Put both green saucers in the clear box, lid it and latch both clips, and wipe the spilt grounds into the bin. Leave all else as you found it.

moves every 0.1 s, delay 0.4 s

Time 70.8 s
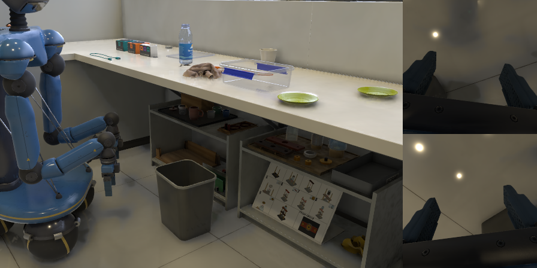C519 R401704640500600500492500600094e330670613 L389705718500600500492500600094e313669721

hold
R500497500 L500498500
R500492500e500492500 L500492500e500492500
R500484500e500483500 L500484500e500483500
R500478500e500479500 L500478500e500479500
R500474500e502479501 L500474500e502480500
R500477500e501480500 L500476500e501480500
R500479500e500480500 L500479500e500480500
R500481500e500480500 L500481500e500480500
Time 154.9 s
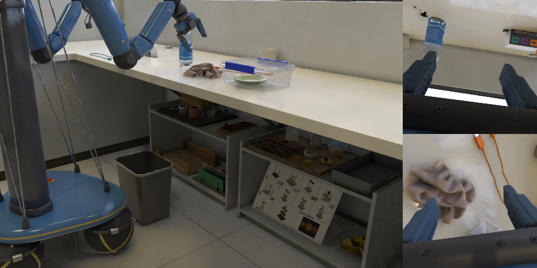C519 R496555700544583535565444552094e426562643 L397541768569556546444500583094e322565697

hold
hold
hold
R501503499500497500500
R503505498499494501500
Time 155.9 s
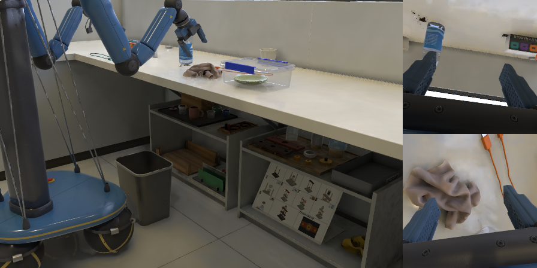C519 R497559700540584537561445557094e428565643 L397543768569556546444500583094e323569698

R507514494497484502500
R506516494496486502500
R504519496495489503500
R501523497493494503500
R500525497492498503500
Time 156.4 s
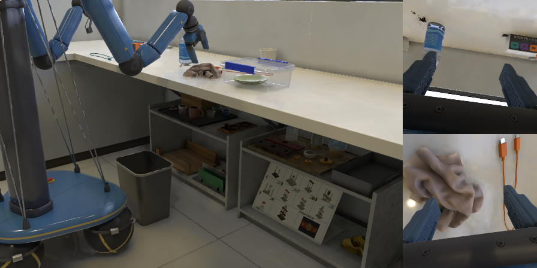C519 R501566697524587543542451576094e433564640 L397543768569556546444500583094e323569698

R499521498493500502500
R499513499495500502500
R500506499
hold
hold
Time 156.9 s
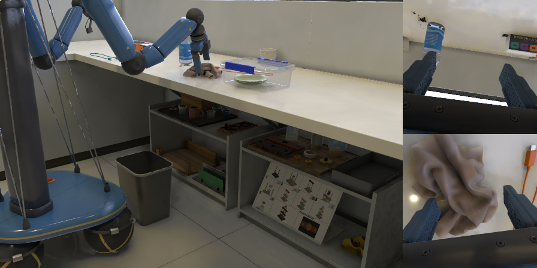C519 R502579695513593534534464587094e434564641 L397544768569556546444500583094e323569698

R500500500500500500460
R499500500500500500460
R500499500500500499460
hold
R500500500500500500490
R499500500500500500490
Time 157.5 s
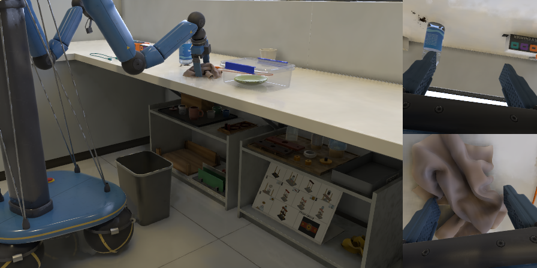C519 R502581694512594532534466588094e434563641 L397543768569556546444500583094e323569698

R500500500500500500490
R500500500500500500490
R500499500500500500490
R500499500500500500490
R500500500500500500490
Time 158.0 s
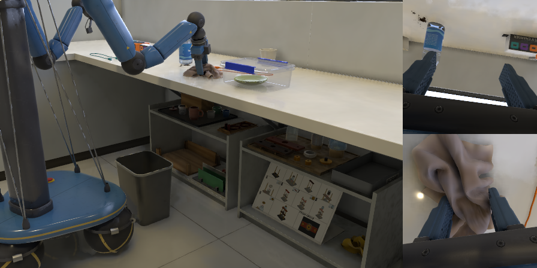C519 R502581694513594532534466588060e434564641 L397543768569556546444500583094e323569698

R500500499500500500490
R500500499500500500490
R500500500500500500490
R500500500500500500490
R500499500500500500490
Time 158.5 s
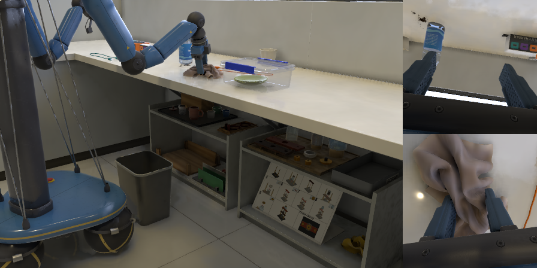C519 R502581694513594532534466588050e434563641 L397544768569556546444500583094e323569698

R500499500500500500490
R499500500500500500490
R499500500500500500490
R500500500500500500490
R500499500500500500490
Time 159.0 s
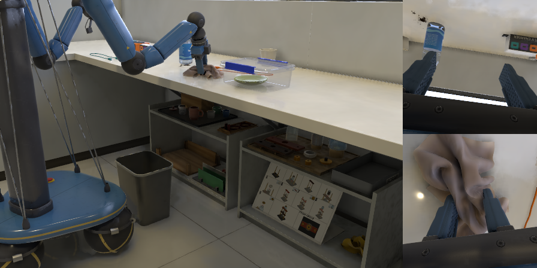C519 R502581694513594532534466588024e434563641 L397544768569556546444500583094e323569698

R500499500500500500490
R500500500500500500493
R500500500500500500493
R500500500500500500492
R500500500500500500494
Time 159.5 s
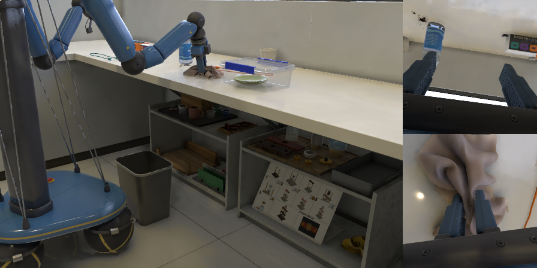C519 R502581694513594532534466588015e434563641 L397544768569556546444500583094e323569698

R500499500500500500495
R500499500500500500495
R500498500501500500495 L501499500
R500491500503500499495 L508499501500500499500
R500480501506500497495 L517500502501500498500
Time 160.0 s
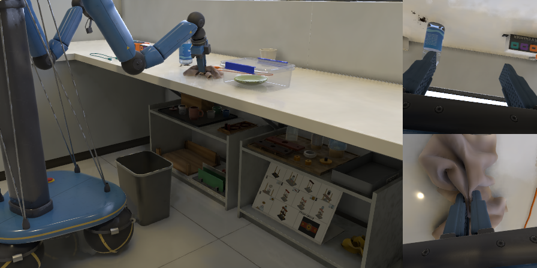C519 R502581694512594532534466588010e434563641 L397544768569556546444500583094e323569698

R501466502511500496500 L530499503502500498500
R502457504514501495500 L541499504502501497500
R503462509512502496500 L546499504503501496500
R504474516508504497500 L548499505503500496500
R506486527504507499500 L548499505503500495500
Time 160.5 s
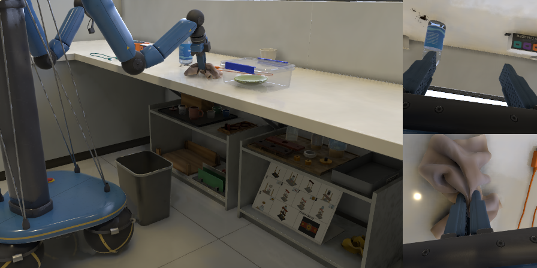C519 R502574695515591538533459585009e435563640 L402544769569555547444500583094e326568699

R507495535501510501500 L548499505503500495500
R508498539499512501500 L548499505502500496500
R508499540499512500500 L547498504503501496500
R508498539499512501500 L547498503503501496500
R507498539499512501500 L547498503503500496500
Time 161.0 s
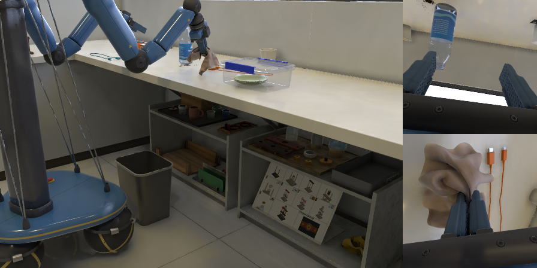C519 R505559704523584549537446575009e438560646 L429543772574547549445500583094e338563703

R507498539499512500500 L546497503503500496500
R507498538499513500500 L543498503502501496500
R506497537500513501500 L532498502502500497500
R505497535500511501500 L520498501501500498500
R503498526500509500500 L509499501
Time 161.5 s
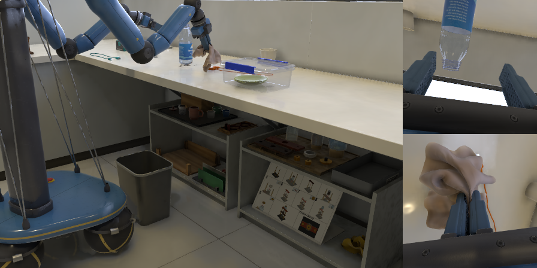C519 R509559727532586540554449567009e441552661 L455542774577539550445499584094e352555706

R502498516500506500500 L502499500
R501499508500503500500
hold
hold
L500500500
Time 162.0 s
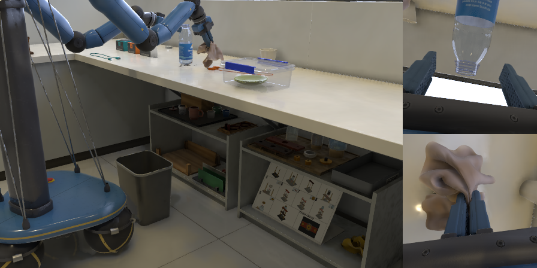C519 R512558745538587532567450555009e443543673 L468542775579535551446500584094e358551707

hold
hold
L504499503500500499497
L510499506500500499496
L517500510
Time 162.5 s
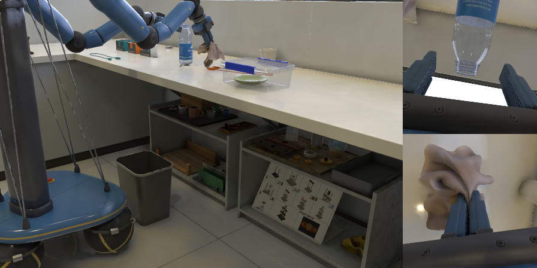C519 R513558746539587531567450555009e443543673 L468542775579535551446500584094e358551707

L523500514
L525499516
L524499516501500500497
L520499513
L514499509500500500497
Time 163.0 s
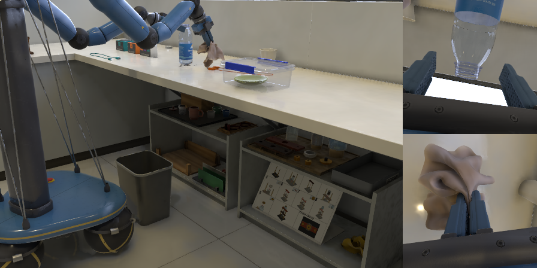C519 R512558746539587531567450555009e443543673 L475542779579534551446500584090e363545711

L509499506
L506499503500500500497
hold
L500499500500500500497
hold
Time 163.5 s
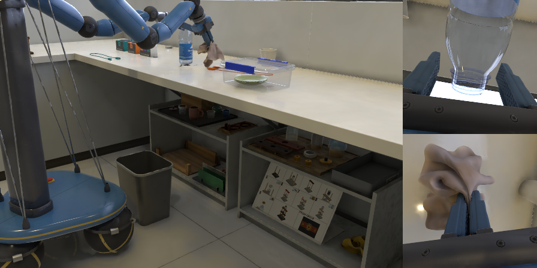C519 R513558746539587531567450555009e443543673 L485542786579534551446500584084e371533715

L500500500500500500497
hold
L500499500500500500497
hold
L500499500500500500497
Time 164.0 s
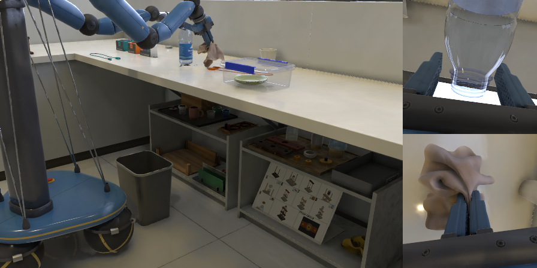C519 R512558746539587531567450555009e443543673 L486542786579534551446500584075e372532716

hold
L499500499500500500497
hold
L500500500500500500497
hold
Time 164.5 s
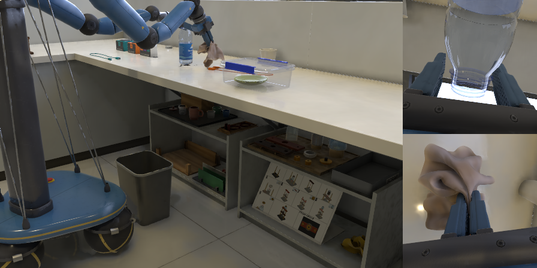C519 R513558746539587531567450555009e443543673 L486542786579534551446500584069e372532716

L500499500500500500497
hold
L500499499500500500497
hold
L499500500500500500497
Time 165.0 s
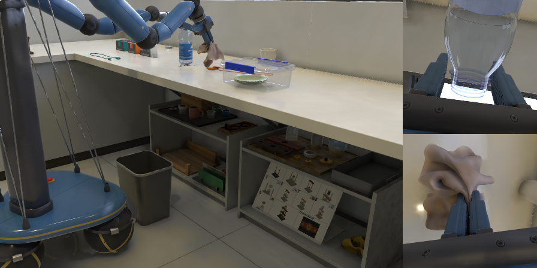C519 R513558746539587531567450555009e443543673 L486542786579534551446500584060e372532716

hold
L500500500500500500497
hold
hold
hold
